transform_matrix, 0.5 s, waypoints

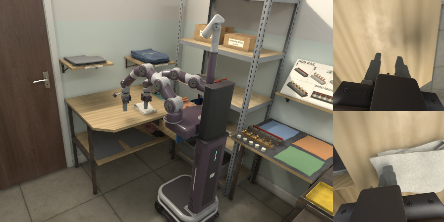R 549 78 856, 5 0 -100, 100 0 5, 0. L 563 277 889, 10 0 -100, -92 38 -9, 33. Base. Camera -1019 1168 1744, 69 -58 -43, -62 -78 6
right matrix: -0.002 0.999 0.052 0.549 1.000 0.002 0.002 0.078 0.002 0.052 -0.999 0.856; gripper: 0.000
left matrix: -0.376 -0.922 0.098 0.563 -0.926 0.377 -0.003 0.277 -0.034 -0.092 -0.995 0.889; gripper: 0.033
base: 0.000 0.000 0.000

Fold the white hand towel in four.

right matrix: -0.001 0.999 0.049 0.547 1.000 0.001 0.000 0.080 0.000 0.049 -0.999 0.852; gripper: 0.017
left matrix: -0.376 -0.922 0.098 0.564 -0.926 0.377 -0.003 0.277 -0.034 -0.092 -0.995 0.889
